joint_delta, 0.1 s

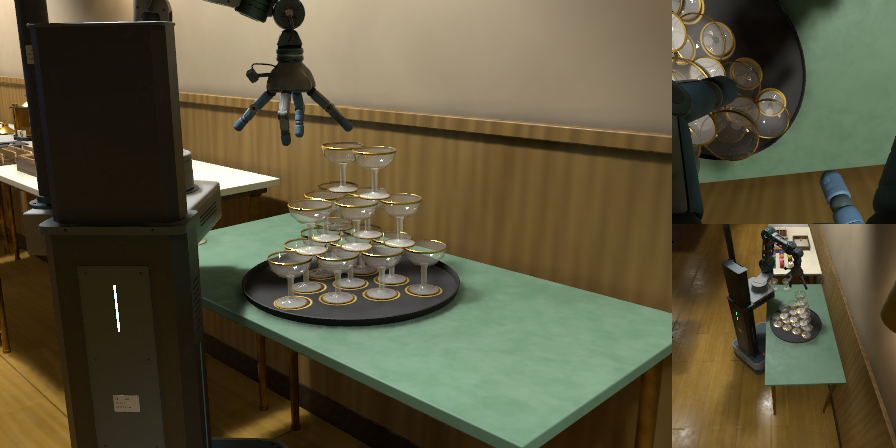R joints -20 100 -1 115 0 66 -74, 266 -250 1014, 0 0 -100, 99 -12 0, 106, tips 0 -62 157, 126 0 136, 0 62 158, -126 0 136. Torso joints 584. Base. Camera -1318 -443 1227, 96 6 -26, 6 -100 -2

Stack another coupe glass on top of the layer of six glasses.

R440484479567498457570501t500500500m500501500
